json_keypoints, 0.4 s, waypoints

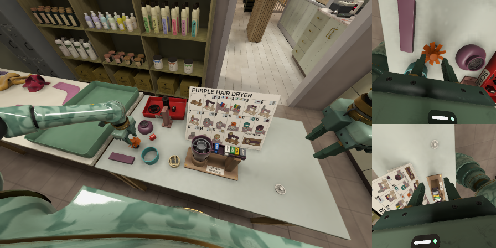R 357 -303 335, -1 1 -100, -100 2 1, 48. L 393 362 85, 1 -1 -100, 100 -1 1, 40. Base. Head 12 52. Camera 121 16 642, 60 13 -79, 21 -98 0
{"right": {"points": [358.5, -304.3, 455.2, 391.0, -303.4, 334.8, 322.9, -302.2, 335.6]}, "left": {"points": [391.8, 362.4, 204.6, 422.9, 361.3, 84.9, 362.5, 361.9, 84.4]}, "base": [0.0, 0.0, 0.000], "head": [0.210, 0.908]}

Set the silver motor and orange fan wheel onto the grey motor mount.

{"right": {"points": [357.1, -302.3, 455.3, 391.0, -302.5, 335.3, 322.9, -301.1, 335.3]}, "left": {"points": [391.1, 363.1, 186.5, 422.2, 362.1, 66.7, 361.8, 362.4, 66.3]}, "head": [0.208, 0.907]}
